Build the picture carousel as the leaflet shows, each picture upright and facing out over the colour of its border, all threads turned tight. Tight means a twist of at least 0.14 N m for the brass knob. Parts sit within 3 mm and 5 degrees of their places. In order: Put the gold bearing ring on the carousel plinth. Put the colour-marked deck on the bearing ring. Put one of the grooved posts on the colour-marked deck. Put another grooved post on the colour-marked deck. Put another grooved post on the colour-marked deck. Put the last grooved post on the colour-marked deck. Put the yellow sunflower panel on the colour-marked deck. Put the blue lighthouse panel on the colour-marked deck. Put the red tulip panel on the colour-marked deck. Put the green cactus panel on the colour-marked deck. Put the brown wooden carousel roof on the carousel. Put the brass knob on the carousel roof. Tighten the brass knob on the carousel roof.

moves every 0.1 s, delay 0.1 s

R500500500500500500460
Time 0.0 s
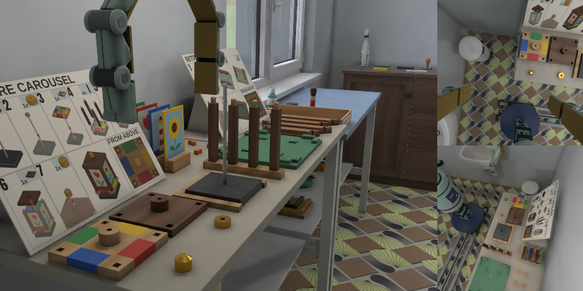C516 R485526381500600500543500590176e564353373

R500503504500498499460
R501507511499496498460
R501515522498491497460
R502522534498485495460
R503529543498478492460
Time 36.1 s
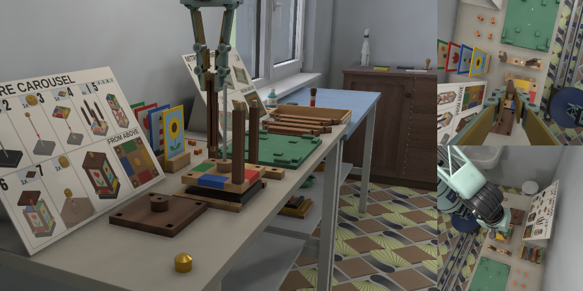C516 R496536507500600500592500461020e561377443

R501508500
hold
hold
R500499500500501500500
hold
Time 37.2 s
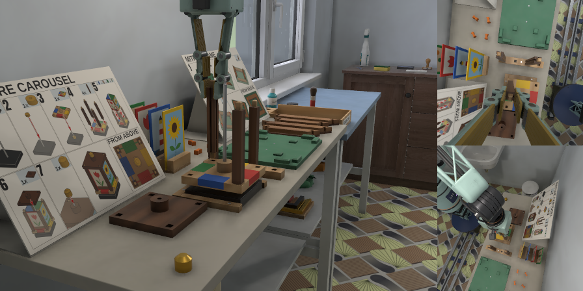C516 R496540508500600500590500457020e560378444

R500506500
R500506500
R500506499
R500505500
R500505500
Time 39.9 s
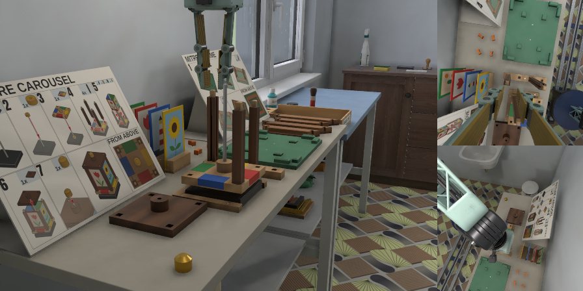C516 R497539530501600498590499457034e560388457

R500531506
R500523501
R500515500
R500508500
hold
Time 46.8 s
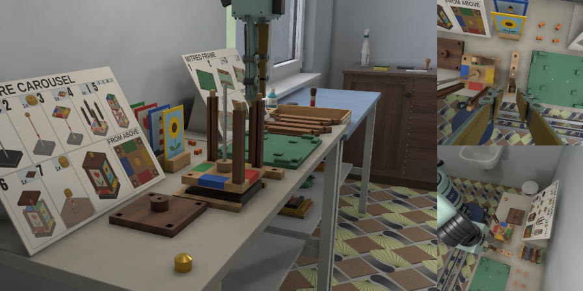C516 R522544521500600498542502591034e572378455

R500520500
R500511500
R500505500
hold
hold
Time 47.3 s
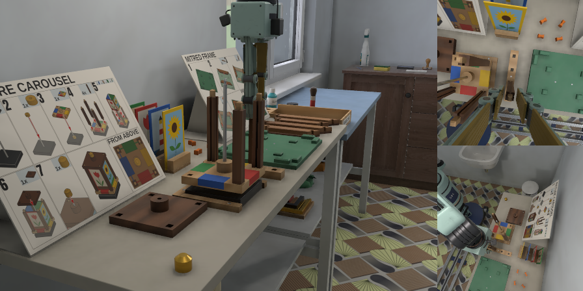C516 R522554522500600500542500591034e569382458

hold
R500500499500500500475
hold
R500500500
hold
hold
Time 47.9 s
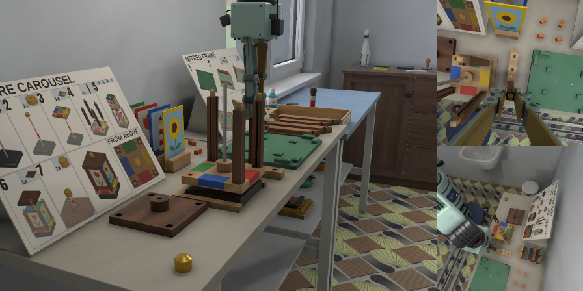C516 R521554522500600500542500591020e569382458

hold
R500496500
R500488500
R499480500500501500500
R495475502500504500500
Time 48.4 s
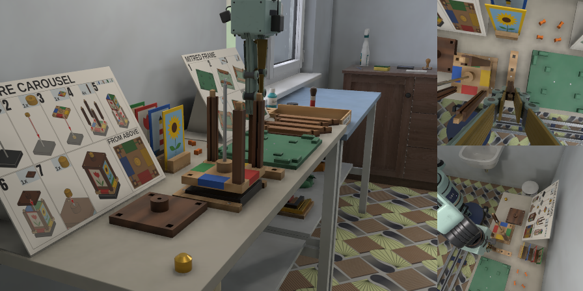C516 R521550522500600500543500590019e570381457

R484473504500512500500
R471472505499523499500
R460473504499531499500
R454476500500534500500
R451482493501534501500
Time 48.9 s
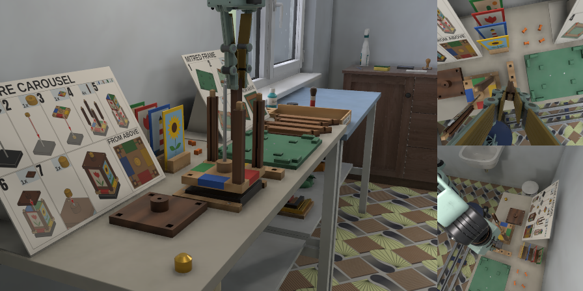C516 R508536524501600499573500568019e568379452

R450488483501533501500
R453493470500533501500
R459497457500533501500
R471500450500532502500
R484502445500533502500
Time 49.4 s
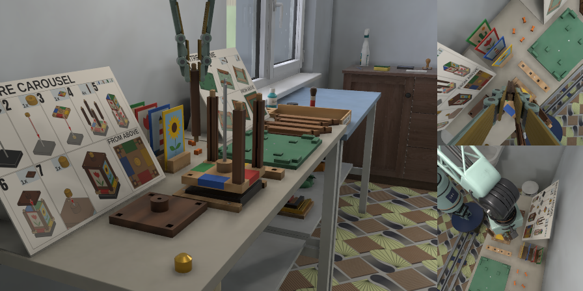C516 R484531509501600501599499512019e556381444

R497504446499531501500
R504506452499528501500
R507510462498523500500
R507514473497516500500
R504516485497509499500
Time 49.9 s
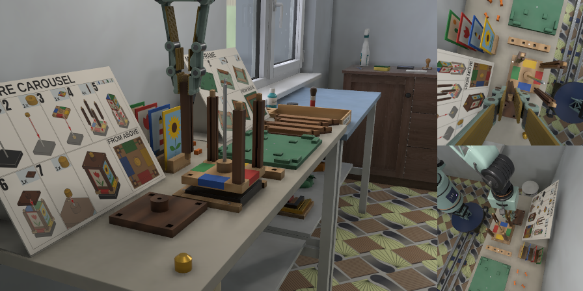C516 R483534484499600502592501462019e555373429

R503515494
R501510499499501500500
R500504501
hold
hold
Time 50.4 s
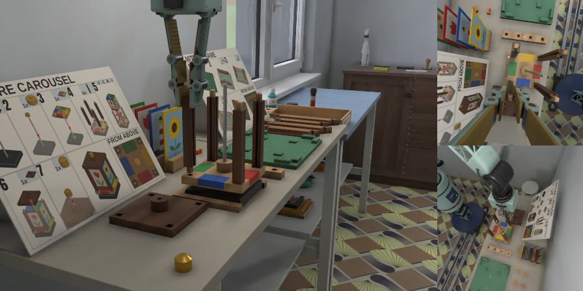C516 R484540482500600500590500457019e553375430

hold
R500500501
R500501502500499500500
R500503503
R500505502
R500506500
R501506499
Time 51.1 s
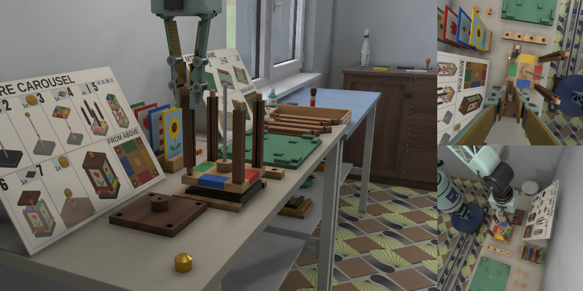C516 R484541483500600500591500458019e553375431

R501505500
R500505500
R500505500
R500506500
R500505500
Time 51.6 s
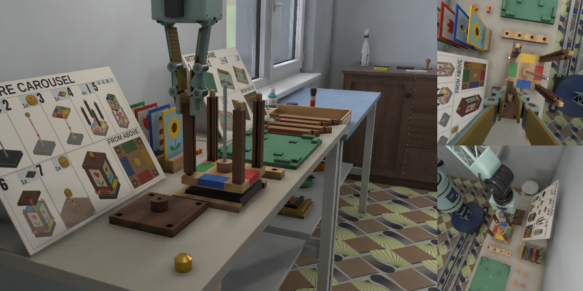C516 R484544483500600500591500458019e551377432

hold
hold
hold
R500501500500500500510
R500501500500500500509
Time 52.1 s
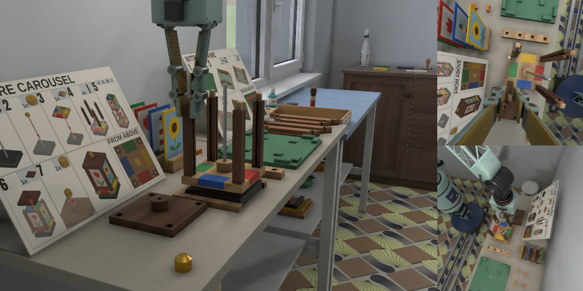C516 R484545483500600500591500458019e551377432

hold
hold
hold
R500494500
R500486500
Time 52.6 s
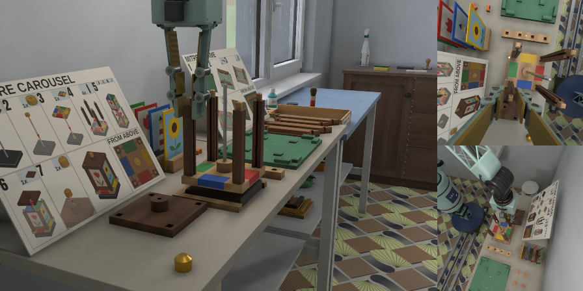C516 R484545483500600500591500458029e551377432

R500479501
R500476503
R499477513
R497479526
R495489542
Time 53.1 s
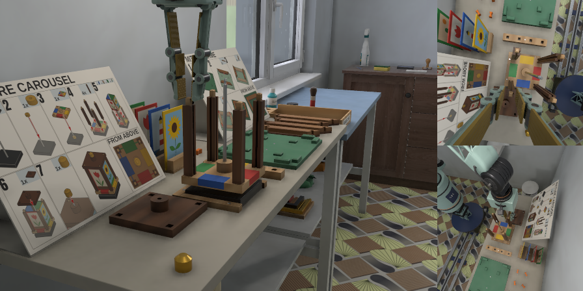C516 R484536484500600500591500458029e555373430

R492499554
R489508561
R485514562
R483520559
R482525557
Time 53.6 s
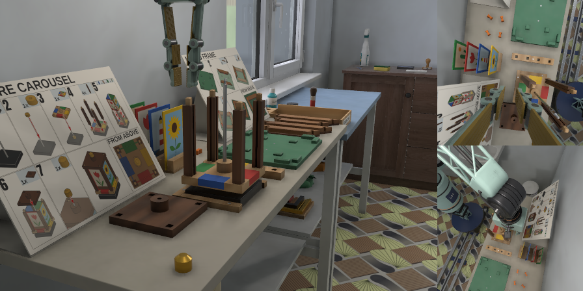C516 R479534513501600498591499458029e551385446

R484530547
R488534534
R493535520
R497533508
R499526501
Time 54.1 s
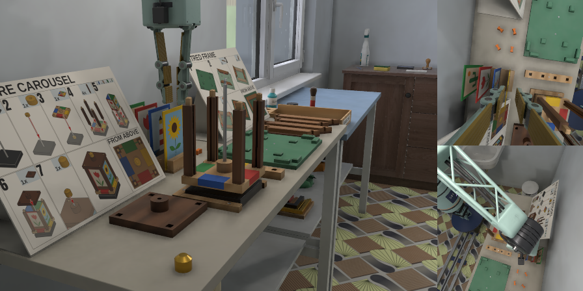C516 R472549534501600498591498458029e543407462

R500519499
R500511499
hold
hold
R500500500
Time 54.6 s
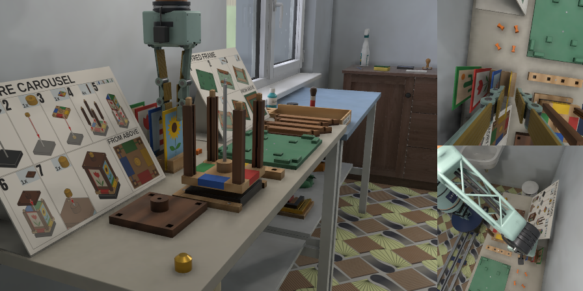C516 R472558534500600500591500458029e542409464

R500501500500500500472
hold
hold
hold
hold
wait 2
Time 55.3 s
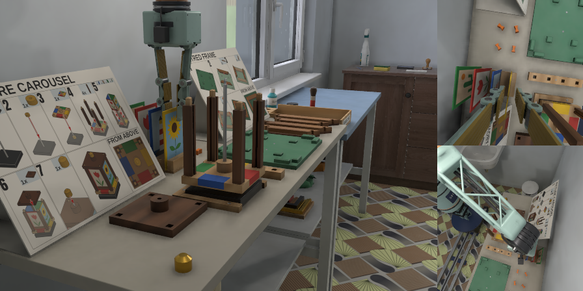C516 R472558534500600500591500458028e542409464

hold
hold
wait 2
R500495500
R500486500
R501477500
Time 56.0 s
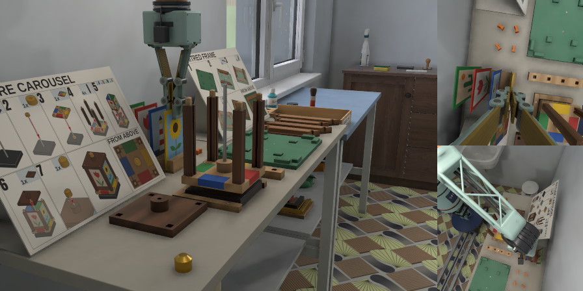C516 R472558534500600500591500458002e542409463

R503470500500498500500
R512464499500490500500
R524459496500480500500
R535455494499472499500
R541453492499466499500
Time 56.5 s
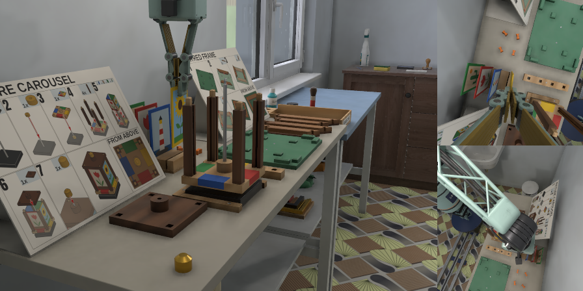C516 R477541534499600501596501472002e549397459

R541453487499463498500
R538453481499462498500
R532456474499461497500
R528457466498460497500
R524460460498461497500
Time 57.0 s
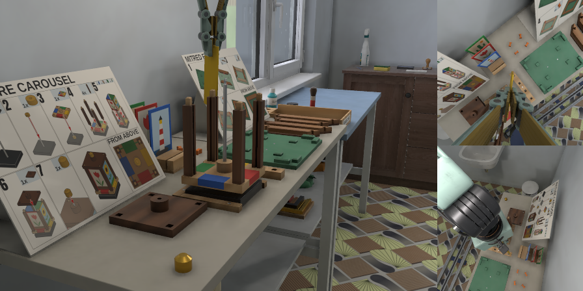C516 R497516525498600502592501539002e568374446

R520465460499463497500
R516474464499469498500
R513481470498475498500
R508491479497482498500
R504502487498489498500
